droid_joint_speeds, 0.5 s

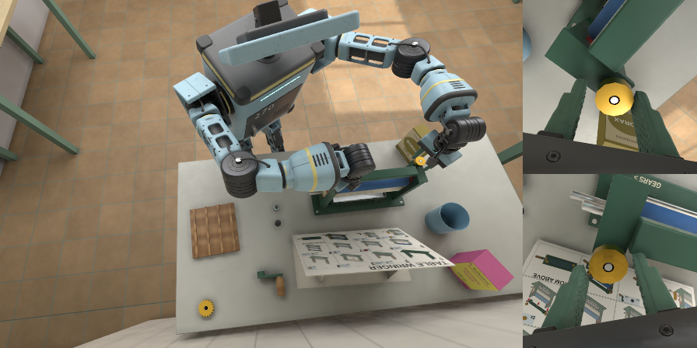R joints 123 14 -100 81 -71 88 66, 495 -37 1137, 1 0 -100, 1 100 0, 44. L joints 117 29 -97 59 -80 96 -63, 602 258 1136, 0 1 -100, -100 6 0, 44. Torso joints 494. Base. Camera 577 -403 1962, -31 21 -93, 60 80 -2

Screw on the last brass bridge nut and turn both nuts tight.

[-0.10, 0.01, 0.16, -0.02, -0.11, 0.11, -2.07, 0.60, 0.08, -0.02, -0.14, 0.00, 0.10, -0.06, 2.05, 0.60, -0.003, 0.000, 0.000, 0.000]
